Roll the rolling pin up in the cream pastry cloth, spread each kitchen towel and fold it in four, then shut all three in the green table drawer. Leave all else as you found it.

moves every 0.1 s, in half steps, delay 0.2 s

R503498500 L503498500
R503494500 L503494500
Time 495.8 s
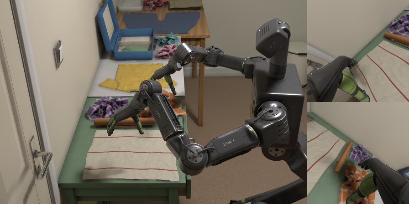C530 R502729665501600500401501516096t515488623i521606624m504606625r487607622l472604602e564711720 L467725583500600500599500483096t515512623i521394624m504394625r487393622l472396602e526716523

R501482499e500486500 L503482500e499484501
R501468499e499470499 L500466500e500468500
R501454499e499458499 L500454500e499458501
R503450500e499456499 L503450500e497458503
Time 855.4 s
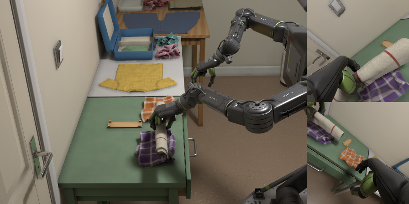C530 R550730682491600500400491502050t515514624i524579626m507579626r490540566l479539559e608674753 L499734601474597500596526497032t515481625i524433626m506434626r490457556l478458551e581685537

R504504493500500506500
R508512486500500511500
R512526473500500520500
R515538461502500530500
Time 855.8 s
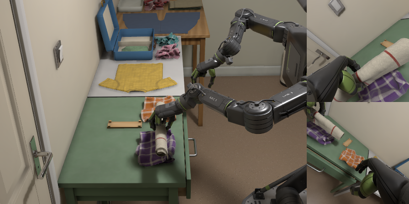C530 R550731681488599500401488502050t515514624i524579626m507579626r490540566l479539559e608674753 L499734601474597500597526497032t515481625i524433626m506434626r490457556l478458551e581685537

R514544453502500532500
R514546450502500535500
R517546450501500537500e462572450
R517548450501500537500e465574441
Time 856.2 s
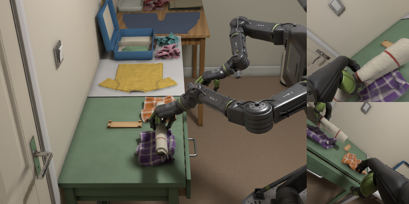C530 R552739673468595501405468502050t515514624i524579626m507579626r490540566l479539559e602683748 L499734601474597500596526497032t515481625i524433626m506434626r490458556l478458551e581685537

R516548452501500537500e472578437
R516548452501500537500e479578433
R516548452501500537500e491582434
R514548450501500537500e511590439
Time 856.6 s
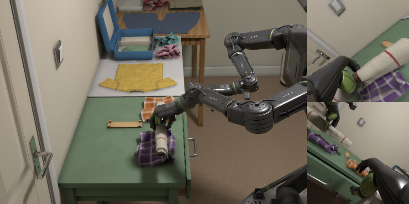C530 R555750662443582502418443502050t515514624i524579626m507579626r490540566l479539559e595700736 L499734601474597500596526497032t515481625i524433626m506434626r490457556l478458551e581685537

R516550452501500537500e528596444
R514548453501500537500e540592447
R514548453501500537500e547586445
R514548453501500537500e552578442
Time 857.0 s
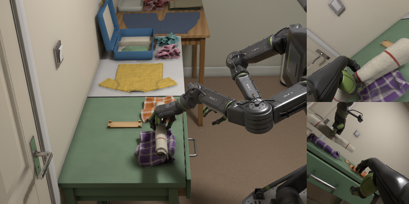C530 R557760651423564502436423502050t515514624i524579626m507579626r490540566l479539559e597719722 L499734601474597500596526497032t515481625i524433626m506434626r490457556l478458551e581685537

R510550457502500532500e552568442
R502550463502500530500e551556444
R488548475502498521500e540540452
R476544488500498511500e523524461
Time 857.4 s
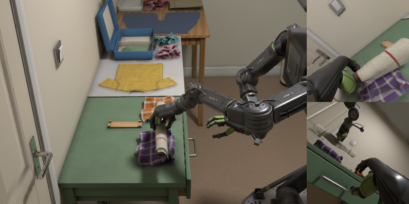C530 R559770641409542503458409501050t515514624i524579626m507579626r490540566l479539559e608737709 L499734600474597500596526497032t515481625i524433626m506434626r490457556l478458551e581685537

R465540497500500506500e518516470
R462536502e512512473
R472528504e505506480
R483516503
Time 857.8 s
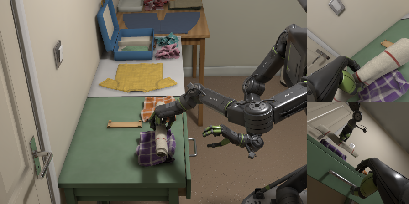C530 R552780638406534503466406501050t515514624i524579626m507579626r490540566l479539559e614743700 L499734600474597500596526497032t515481625i524433626m506434626r490457556l478458551e581685537

R493508502
hold
hold
hold
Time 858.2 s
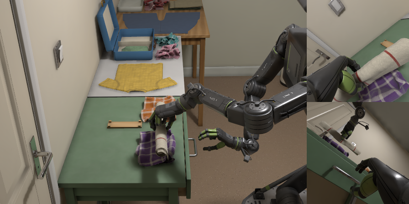C530 R549783638406534503466406501050t515514624i524579626m507579626r490540566l479539559e615744696 L499734600474597500596526497032t515481625i524433626m506434626r490458556l478458551e581685537

hold
hold
R502496504
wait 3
R496500499
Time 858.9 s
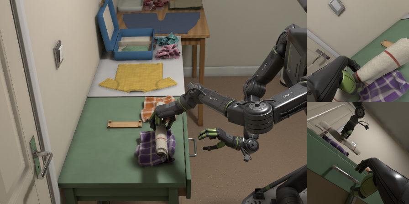C530 R549783639406534503466406501050t515514624i524579626m507579626r490540566l479539559e615744697 L499734600474597500596526497032t515481625i524433626m506434626r490457556l478458551e581685537

R487502499
R479502499
R473504496
R472504495
R473504496499500499500
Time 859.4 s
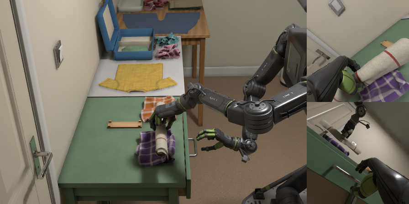C530 R546784638406534503466406501050t515514624i524579626m507579626r490540566l479539559e614744695 L499734600474597500596526497032t515481625i524433626m506434626r490457556l478458551e581685537

R477502498
R484500499
R493500502
hold
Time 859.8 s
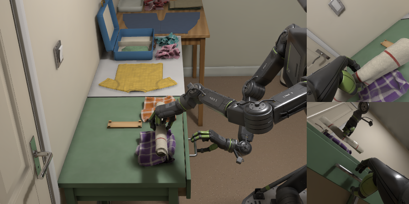C530 R540785637406534503466406501050t515514624i524579626m507579626r490540566l479539559e613744691 L499734600474597500596526497032t515481625i524433626m506434626r490457556l478458551e581685537

hold
Rt500506500i500495500m500494500
hold
Ri500495500m500494500
Rt500504500i500494500m500494500
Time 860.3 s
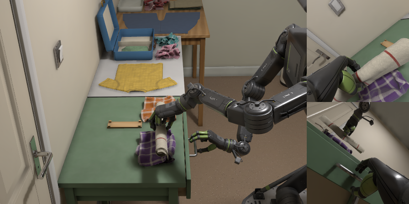C530 R539785637406535502465406501047t515516624i524578626m507578626r490540566l479539559e612743691 L499734600474597500596526497032t515481625i524433626m506434626r490457556l478458551e581685537

Rt500504500i500494500m500494500
Rt500504500i500494500m500494500
Rt500504500i500494500m500494500
Rt500504500i500494500m500494500
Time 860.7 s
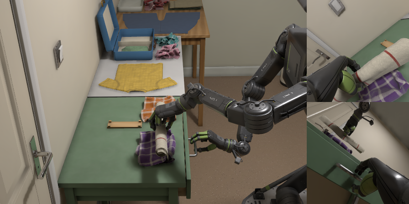C530 R539785637406535503465406501033t515522624i524570626m507569626r490540566l479539559e612743691 L499734600474597500596526497032t515481625i524433626m506434626r490458556l478458551e581685537

Rt500504500i500494500m500494500
Rt500505500i500494500m500494500
Rt500505500i500494500m500494500
Rt500505500i500494500m500494500
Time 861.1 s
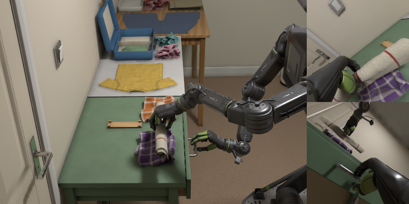C530 R539785637406535503465406501021t515527624i524563626m507562626r490540566l479539559e612743691 L499734600474597500596526497032t515481625i524433626m506434626r490457556l478458551e581685537

Rt500505500i500494499m500494499
Rt500505500i500495500m500499499
Rt500505500i500499499
Rt500505500
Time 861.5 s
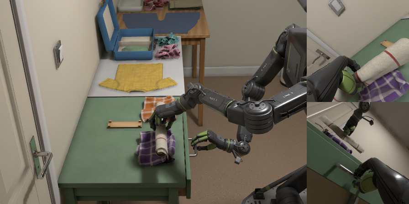C530 R538785637406534503466406501008t515533624i524556626m507556626r490540566l479539559e612743691 L499734600474597500596526497032t515481625i524433626m506434626r490457556l478458551e581685537

Rt500505500
Rt500506498i499493499m499495498
Rt502518492i497486496m499489495r500500497l500500498
Rt504529485i495481492m499483491
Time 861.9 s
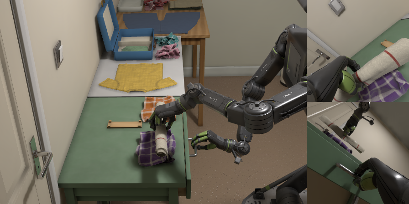C530 R538786637406535503465406501004t515538625i524556626m507557626r490540566l479539559e612743691 L499734600474597500596526497032t515481625i524433626m506434626r490457556l478458551e581685537

Rt504532483i495481491m499484491r500500497l501500497
Ri498481491r500500497
Rt504528485m503492495r500500497l501501498
Ri499484492m502491494r500500497l500500498
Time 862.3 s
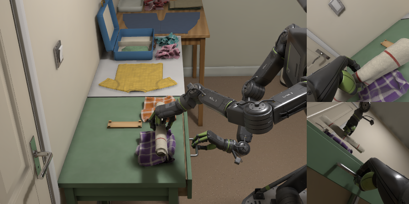C530 R538786637406535502465406501000t515542622i519551625m502548622r490540563l479539557e612743690 L499734600474597500597526497032t515481625i524433626m506434626r490457556l478458551e581685537

R511492500r500500497l500500498
R520492500l500500498
R534492499r500501497l500501498
R545492499l500501498
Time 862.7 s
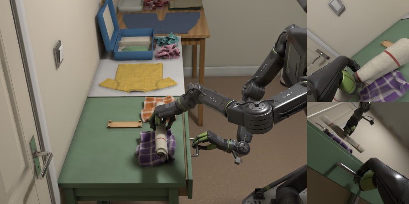C530 R539786637406535503465406501000t516542622i519551624m506548622r490540560l479540554e613744691 L499734600474597500596526497032t515481625i524433626m506434626r490457556l478458551e581685537

R561492500
R575492500t504529485r499501499l500501499
R583494499
R588494498r500502499
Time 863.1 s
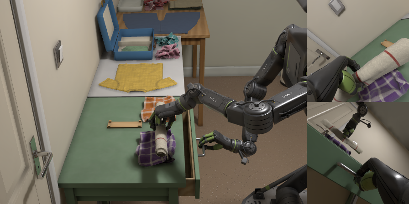C530 R548786637406535503465406501000t515542622i519551624m505548622r490541557l479541552e616745693 L499734600474597500596526497032t515481625i524433626m506434626r490457556l478458551e581685537

R589494499
R589494499
R588494498
R588494498
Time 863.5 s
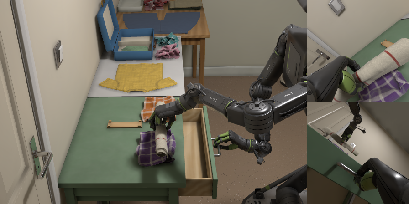C530 R565786636406535502465406501000t515542623i519551624m505548622r490543556l478542551e624748697 L499734600474597500596526497032t515481625i524433626m506434626r490457556l478458551e581685537

R589496499
R589496499
R585496498
R579496498
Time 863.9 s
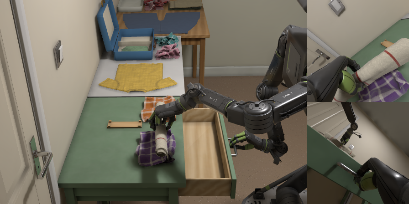C530 R584786636406535502465406501000t515542623i519551624m505548622r490543556l478542551e632751698 L499734600474597500596526497032t515481625i524433626m506434626r490457556l478458551e581685537

R566496500
R554496499500498500500
R537496499
R524496501
